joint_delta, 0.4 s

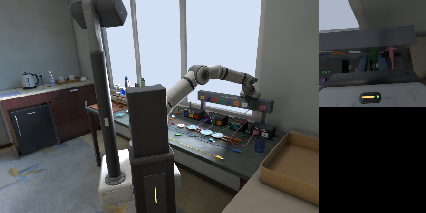R joints 76 52 56 15 41 -26, 302 -784 193, 29 -46 -84, -84 -53 0, 29. Torso joints 430. Base. Camera -815 88 615, 93 -19 -30, -22 -97 -6

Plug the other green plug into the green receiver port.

R505422609593531297500 B500500500
